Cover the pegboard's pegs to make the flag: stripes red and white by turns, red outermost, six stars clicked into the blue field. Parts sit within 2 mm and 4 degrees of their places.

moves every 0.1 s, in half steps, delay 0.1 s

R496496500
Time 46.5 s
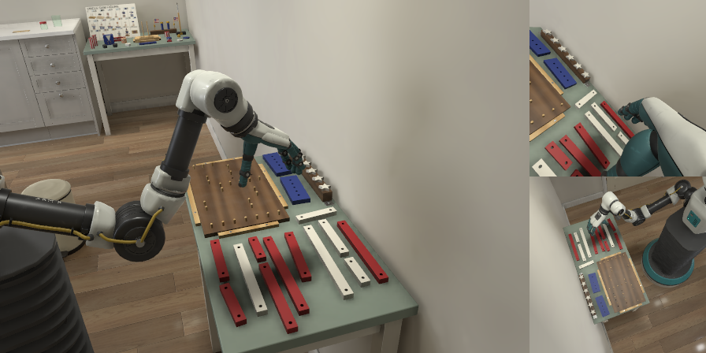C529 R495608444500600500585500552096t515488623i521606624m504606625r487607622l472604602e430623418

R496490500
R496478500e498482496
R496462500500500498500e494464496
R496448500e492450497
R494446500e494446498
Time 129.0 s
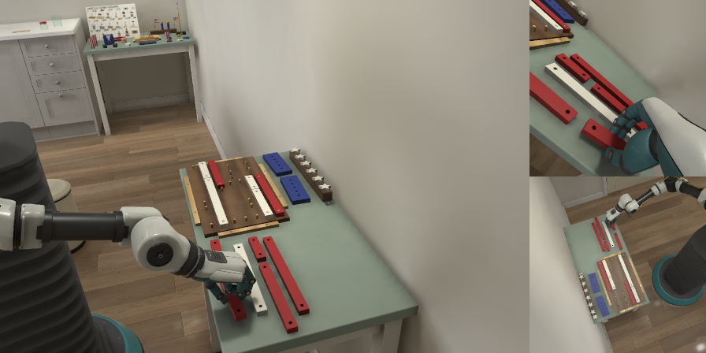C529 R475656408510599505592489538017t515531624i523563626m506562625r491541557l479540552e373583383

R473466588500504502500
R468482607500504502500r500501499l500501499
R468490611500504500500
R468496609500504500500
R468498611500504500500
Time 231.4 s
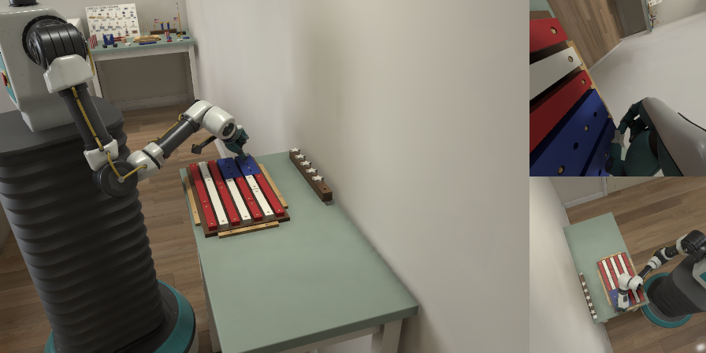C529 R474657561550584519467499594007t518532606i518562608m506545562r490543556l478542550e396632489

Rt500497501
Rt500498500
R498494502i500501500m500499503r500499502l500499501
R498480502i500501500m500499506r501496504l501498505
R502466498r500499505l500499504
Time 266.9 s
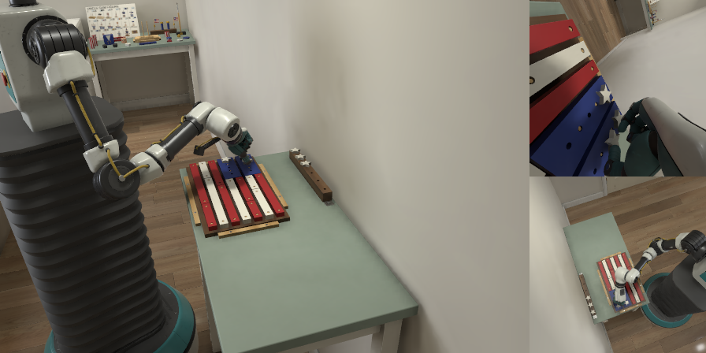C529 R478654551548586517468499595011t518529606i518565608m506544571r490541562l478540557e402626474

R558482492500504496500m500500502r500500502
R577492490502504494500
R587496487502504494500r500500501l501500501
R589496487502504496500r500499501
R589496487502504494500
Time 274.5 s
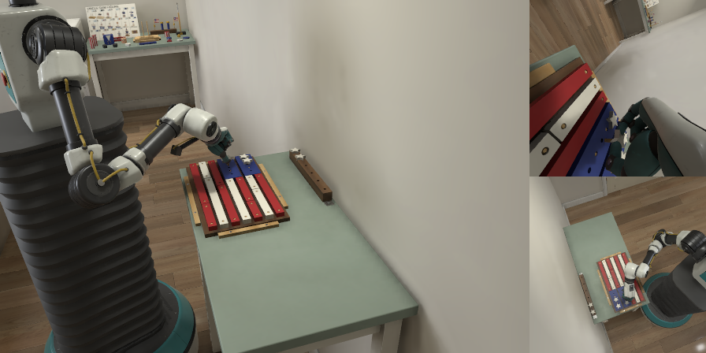C529 R463652546547586518469497595005t518534606i518561608m506546562r490543556l478543550e394622462

R502504504496494496500t502525483i506475480
R502504504496496496500
R500504502
R498506502
R498508502
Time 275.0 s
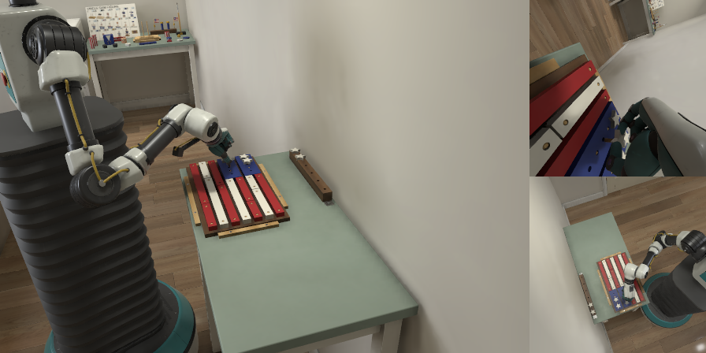C529 R463653547548586517466500594005t518534606i518561608m506546562r490543556l478543550e393624464

hold
hold
hold
hold
R500492502
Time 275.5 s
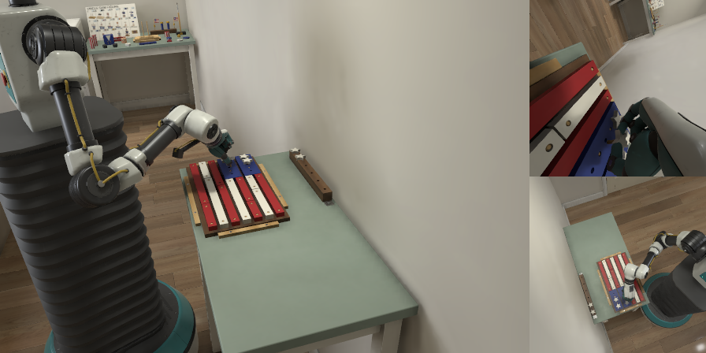C529 R463654547548586517466500594005t517534606i518561607m506546562r490543556l478543550e393624464

R500486502
R500488502
R498494502
hold
hold
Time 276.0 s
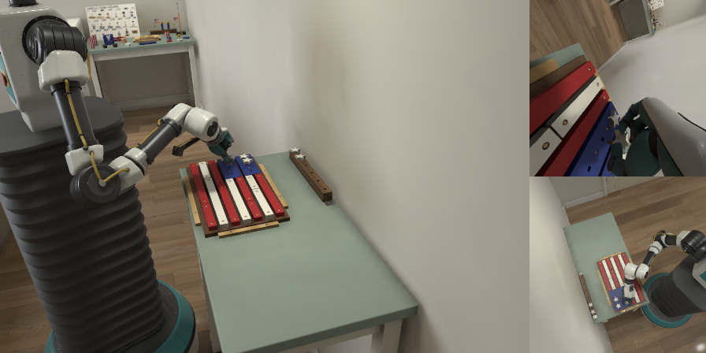C529 R463653546548586517466500594005t516534606i518561607m506546562r490543556l478543550e394623464

R498498502501506512500
R498500500500512524500
R500500500500514530500
R500500500500514528500
R498502502499508518500
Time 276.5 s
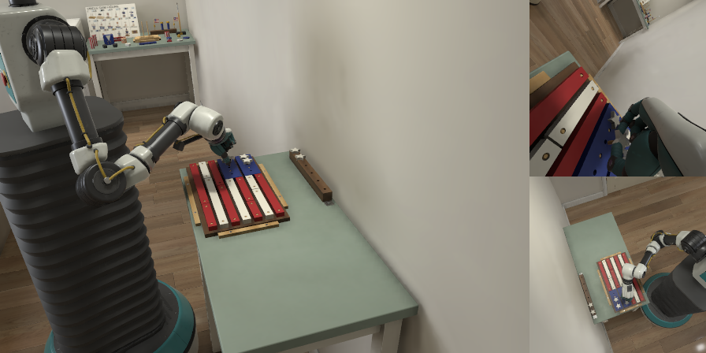C529 R462653546534593514475495597005t516534606i518561607m506546562r490543556l478543550e397622463

R498502502
R498504502
R498506502500500500500t505525482i506475482
hold
hold
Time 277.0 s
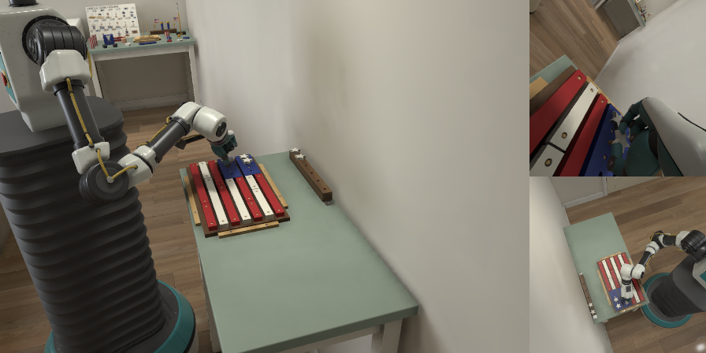C529 R462655546530595513477494597005t516534606i518561607m506546562r490543556l478543550e399622464

R500494502
R500488502
hold
R498494502
hold
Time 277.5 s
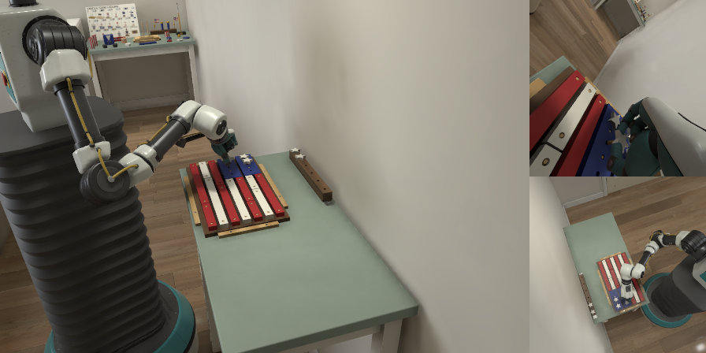C529 R462653546529595513477494597005t517534606i518561607m506546562r490543556l478543550e400622464

hold
R500500502
R500502502
R498506502
R498506502
R498504502
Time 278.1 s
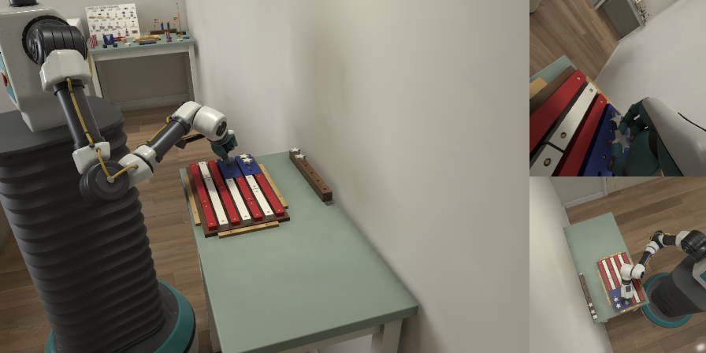C529 R462655546529595513477494597005t517534606i518561607m506546562r490543556l478543550e399622464

hold
hold
hold
R500512502
R500526502
R498520500
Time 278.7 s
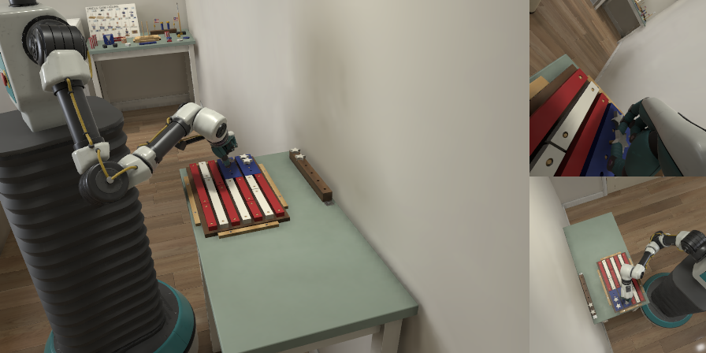C529 R462656546529595513477494597005t517534606i518561607m506546562r490543556l478543550e398623465

hold
R500504502500500500500
hold
Rt505524484i505477484
R498500502t504520488i504480488r500500499
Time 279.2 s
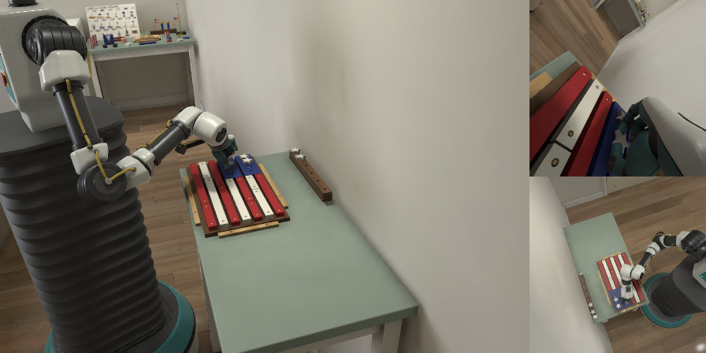C529 R462658546530594514477493597005t517534606i518561607m506546562r490543556l478543550e397623465

R500498502t504516491i504484491
Rt503512494i502487494
Rt503510495i502489495
R498498500t503509495i502491496
Rt502508496i501492497
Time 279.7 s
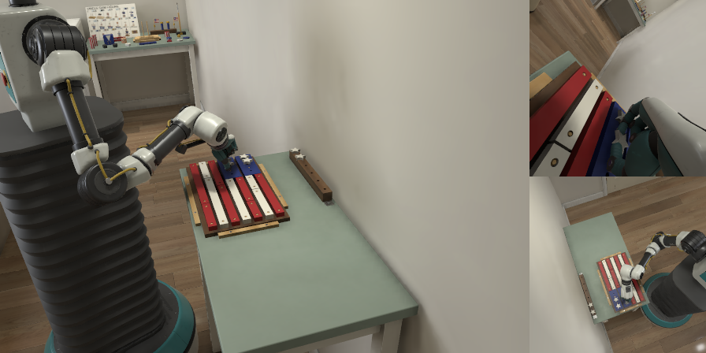C529 R462658546530595513477493597005t517533606i518561607m506546562r490543555l478542550e397623465

Rt502505497i501494497
R500498502500496500500t501506497
R500498502500492500500
Rt501504498i501495498
R498498500t500502499i500497499
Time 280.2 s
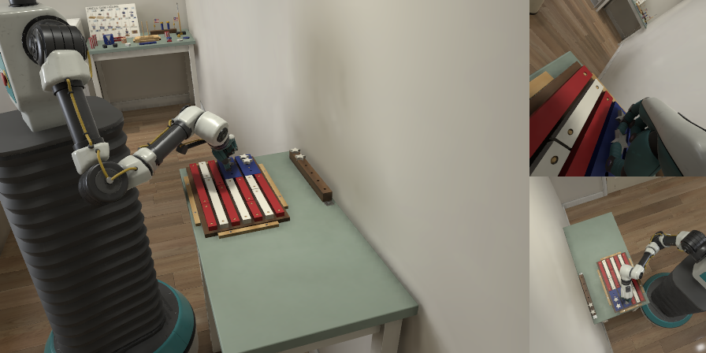C529 R462658546529595514475493596006t518533606i518561607m506546562r490543555l478542550e398623465

Rt500501500i500499500
Rt500499500i500501500
Rt500496501i500503500
hold
Rt500497500
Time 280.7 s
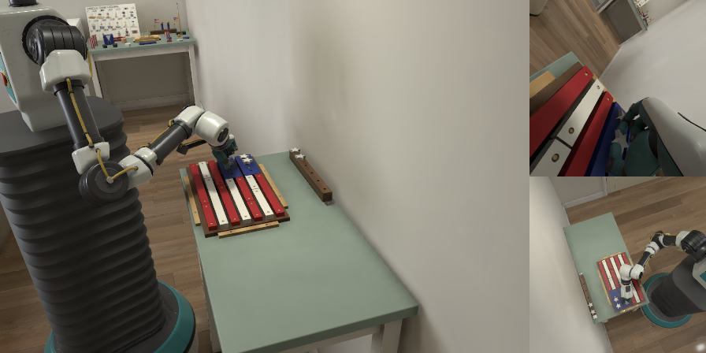C529 R462658546529595514474493596008t518531606i518563608m506546562r490543555l478542550e399622464

Rm500500501r500500501
R498490504
R500482504500500502500m500499502r500499502l500499501
R502476502505500514500m500498506r500498503l501498505
R504470500510500527500i500501500m500498507r500497504l500498503
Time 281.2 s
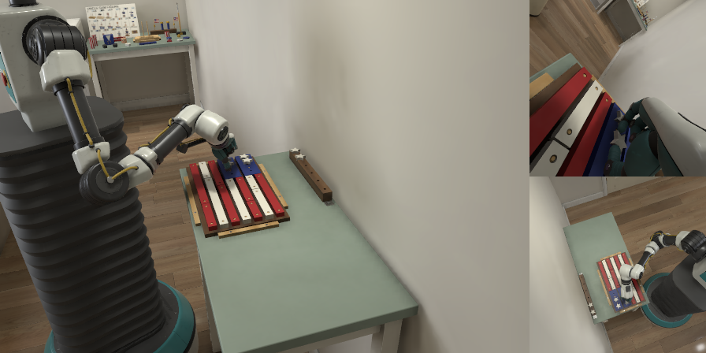C529 R462656546529595514474493596012t518528606i518565608m506545563r490543556l478542550e399622464

R506462500513500533500m500499507r500499506l501498506
R506456500513498533500t499500500m500500506r500499504l500500503
R504458500513500535500l500500503
R506464500513500533500r500500502l500500502
R508474499512500529500m500500501r500500502
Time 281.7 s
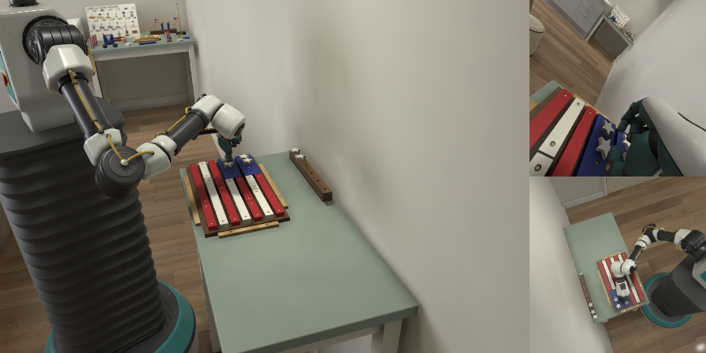C529 R463647546501597524478476595011t517528606i518566608m506543573r490540563l478540557e414610456

R508482501510500521500r500500502
R504490502505500514500r500500502l501500501
hold
hold
Rl500499501
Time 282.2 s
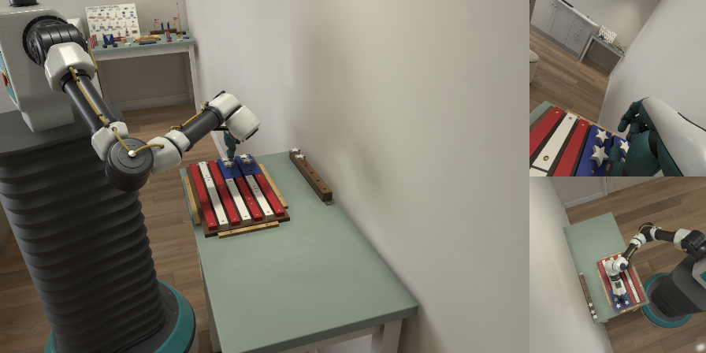C529 R464643546484594531483467593011t517528606i518566608m506543574r490540566l479540559e419607457

hold
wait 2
R496500500
hold
R498498502
hold
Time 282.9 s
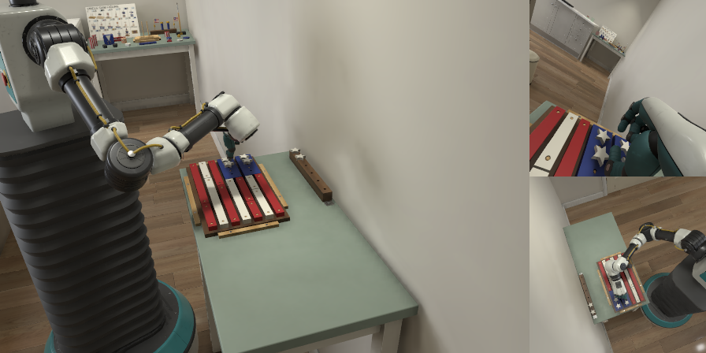C529 R463644546484594531483467593011t517528606i518566608m506543574r490540566l479539560e418607456

hold
Rt504502501i499503502m500500501
Rt525514502i499517509m500499515r500499505l500500501
Rt543532496i501551506m498528546r498509535l500500514
Rt544548482i504567491m497581545r494551554l492523540
Rt523556470i507553484m499602516r492596532l481566537
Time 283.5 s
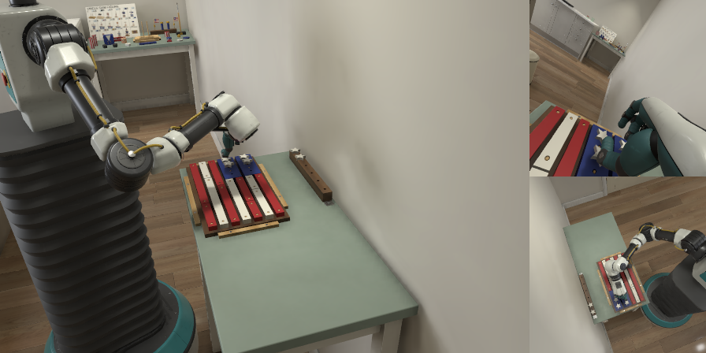C529 R463644546485594531483467593010t541540609i516586617m506544593r490538576l479538563e418607457

Rt497549468i508526485m501579487r494596497l481578514
Rt487531480i506509492l488559490
Rt491512492i502500500m500508494l497522487
Rt497495504i495479517m499480512r500496503l500504496
Rt495478513i491446528m499432515r502451521l503479511
